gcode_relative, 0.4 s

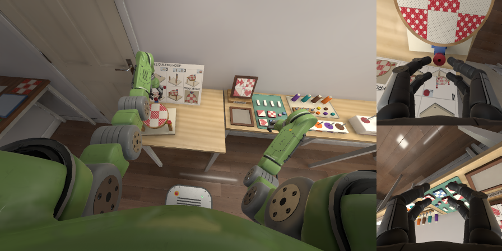R 513 -488 993, 33 -22 -92, 56 83 0, 34, tips 18 -25 146, 18 25 146, -18 25 147, -18 -25 146. L 690 290 1027, 0 0 -100, -17 99 0, 30, tips 19 23 147, 18 -23 147, -18 -23 146, -18 24 147. Base. Camera 102 6 1663, 51 5 -86, 10 -99 0

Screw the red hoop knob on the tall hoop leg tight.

T1 G91 G1 X0.0 Y0.0 Z0.0 A0.0 B0.0 C0.0 S33.8
T2 G91 G1 X-9.9 Y10.8 Z0.2 A-0.4 B0.3 C49.8 S30.9
